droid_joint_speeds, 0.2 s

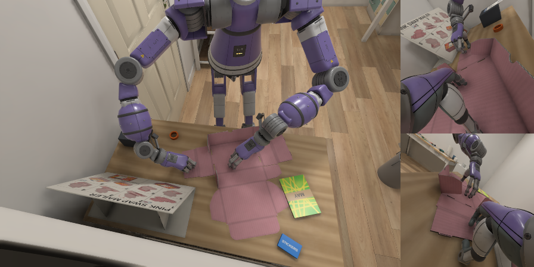R joints 91 52 -118 64 -13 48 64, 470 -269 1, 4 20 -98, 20 96 20, 22, tips 17 22 106, 17 73 108, 6 44 74, -10 40 66. L joints 62 30 -70 95 54 -50 -9, 440 -14 13, 1 -1 -100, -41 91 -1, 96, tips 15 16 122, 21 -105 124, 4 -116 122, -13 -107 121. Torso joints 478. Base. Camera 813 -127 828, -53 -8 -84, 1 99 -10

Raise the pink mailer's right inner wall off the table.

[0.01, -0.02, 0.00, 0.09, -0.02, -0.09, 0.04, 0.77, 0.000, 0.000, 0.000, 0.000, 0.000, 0.000, 0.000, 0.000, 0.000, 0.000, 0.000, 0.000, 0.00, -0.01, 0.00, -0.01, 0.01, 0.00, -0.01, 0.03, 0.000, -0.014, -0.001, 0.000, 0.000, 0.000, 0.002, 0.020, -0.004, 0.000, 0.000, 0.000, 0.000, 0.000, 0.000, 0.00]
